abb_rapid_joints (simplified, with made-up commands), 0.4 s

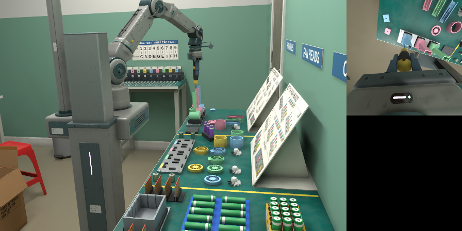R joints 28 41 -1 76 1 63 38, 592 -297 1053, 1 -1 -100, -92 -38 0, 31. Torso joints 583. Base. Camera -1285 -549 1285, 95 20 -24, 20 -98 -4
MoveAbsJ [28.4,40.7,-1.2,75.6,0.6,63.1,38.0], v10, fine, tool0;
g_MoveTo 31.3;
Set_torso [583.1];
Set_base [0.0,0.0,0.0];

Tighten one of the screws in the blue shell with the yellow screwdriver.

MoveAbsJ [20.1,41.5,-14.7,75.9,10.1,63.6,87.7], v150, fine, tool0;
g_MoveTo 0.2;
